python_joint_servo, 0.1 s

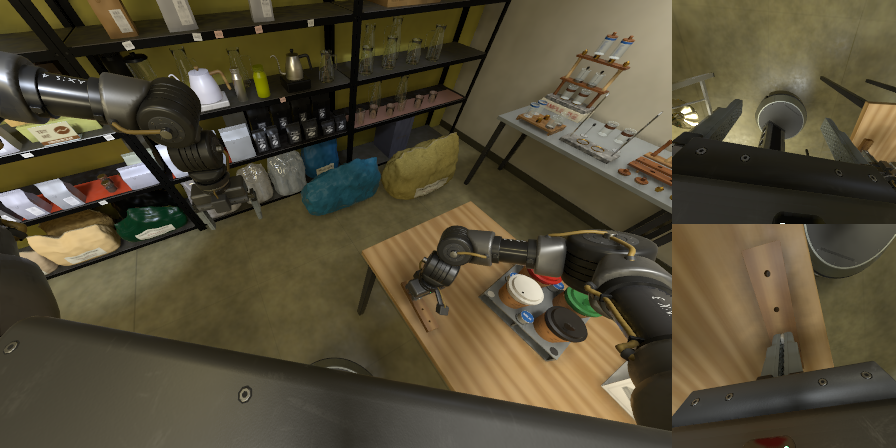R joints 65 30 -106 97 -63 -25 126, 425 -218 36, 0 0 -100, -48 88 0, 3. L joints 116 46 -126 121 -67 7 7, 450 330 312, 0 0 -100, 44 -90 0, 110. Torso joints 888. Base. Camera 124 11 776, 60 9 -80, 15 -99 0
right.servo_j([1.139, 0.526, -1.858, 1.697, -1.104, -0.434, 2.197])
right.gripper.move(0.003)
left.servo_j([2.030, 0.807, -2.192, 2.113, -1.171, 0.127, 0.119])
left.gripper.move(0.110)
torso.move(0.888)
base.move(0.000, 0.000, 0.000)

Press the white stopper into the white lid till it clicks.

right.gripper.move(0.000)
